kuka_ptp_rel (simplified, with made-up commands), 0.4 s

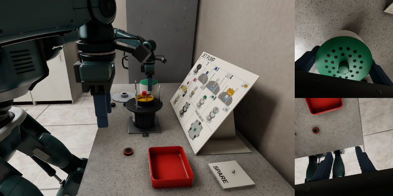R joints 114 62 -98 116 -74 96 -128, 393 -266 217, 0 1 -100, 1 -100 -1, 50. L joints 100 49 -113 80 99 -75 30, 532 327 73, 1 0 -100, 1 -100 0, 100. Torso joints 328. Base. Camera 462 -614 404, 6 92 -40, 100 -6 0

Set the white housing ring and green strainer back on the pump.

R: PTP_REL {A1 -0.03, A2 -0.04, A3 -0.01, A4 -0.05, A5 -0.01, A6 -0.01, A7 -0.01}
L: PTP_REL {A1 9.76, A2 -2.43, A3 1.86, A4 2.15, A5 5.03, A6 -9.39, A7 3.97}
L: GRIP(93.8)
